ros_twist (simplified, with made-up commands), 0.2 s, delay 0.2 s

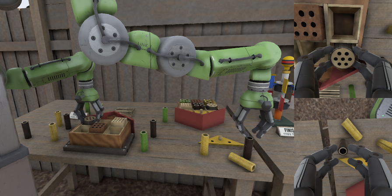R 466 -514 106, 0 0 -100, -40 92 0, 22, tips 18 -19 147, 18 19 146, -18 19 146, -18 -19 146. L 287 108 84, 1 0 -100, -41 91 0, 42, tips 19 29 146, 18 -29 146, -18 -29 147, -18 29 146. Base. Camera -198 -526 404, 80 53 -29, 55 -84 -2

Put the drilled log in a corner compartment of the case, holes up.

right_twist: {linear: {x: 0.000, y: 0.000, z: 0.000}, angular: {x: 0.00, y: 0.00, z: 0.00}}
right_gripper: {position: 0.022}
right_thumb: {thumb_x: 0.000, thumb_y: 0.000, thumb_z: 0.000}
right_index: {index_x: 0.000, index_y: 0.000, index_z: 0.000}
right_middle: {middle_x: 0.000, middle_y: 0.000, middle_z: 0.000}
right_ring: {ring_x: 0.000, ring_y: 0.000, ring_z: 0.000}
left_twist: {linear: {x: 0.000, y: 0.000, z: 0.000}, angular: {x: 0.00, y: 0.00, z: 0.00}}
left_gripper: {position: 0.051}
left_thumb: {thumb_x: 0.000, thumb_y: 0.020, thumb_z: 0.000}
left_index: {index_x: 0.000, index_y: -0.022, index_z: 0.000}
left_middle: {middle_x: 0.000, middle_y: -0.024, middle_z: 0.000}
left_ring: {ring_x: 0.000, ring_y: 0.023, ring_z: 0.000}
cmd_vel: {linear: {x: 0.000, y: 0.000}, angular: {z: 0.00}}
